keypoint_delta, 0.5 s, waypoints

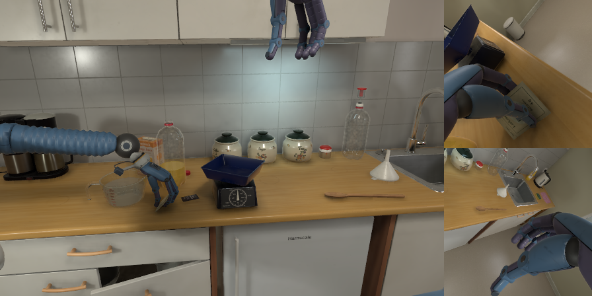R 123 -12 548, 0 100 0, 83 0 56, 70, tips 15 -1 143, 23 84 142, 6 84 142, -10 85 137. L -231 487 870, 1 100 0, -100 1 5, 19, tips 15 -28 145, 22 -60 140, 6 -63 141, -10 -63 138. Camera 1412, -1 31 95, 100 2 0

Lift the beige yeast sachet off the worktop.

R500500500497501498504501503t500499500i500500500m500501500r500500500 L501496500518500500480500502t502481498i500512498m500511499r500508500
